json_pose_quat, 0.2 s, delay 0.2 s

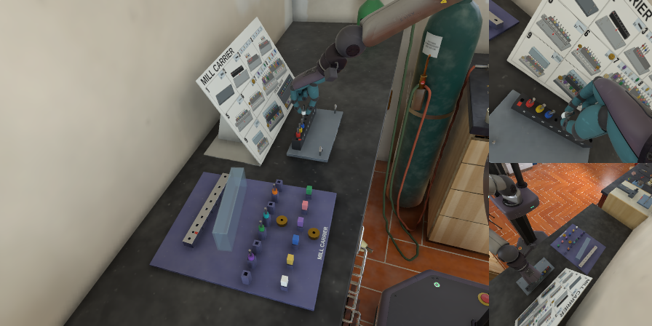R 588 -205 94, 2 1 -100, 100 4 2, 2, tips 15 34 124, 16 58 125, 7 45 65, -10 42 58, -21 41 53. Base. Camera 339 593 673, 38 -63 -68, -90 -41 -13
{"arm": {"position": [0.588, -0.205, 0.094], "rotation": [0.002, 0.693, 0.721, 0.010], "gripper": 0.002, "thumb": [0.015, 0.034, 0.124], "index": [0.016, 0.058, 0.125], "middle": [0.007, 0.045, 0.065], "ring": [-0.010, 0.042, 0.058], "little": [-0.021, 0.041, 0.053]}, "base": [0.000, 0.000, 0.000]}

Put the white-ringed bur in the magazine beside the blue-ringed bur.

{"arm": {"position": [0.588, -0.205, 0.087], "gripper": 0.000, "thumb": [0.015, 0.040, 0.123], "index": [0.017, 0.052, 0.124], "ring": [-0.010, 0.043, 0.057]}}
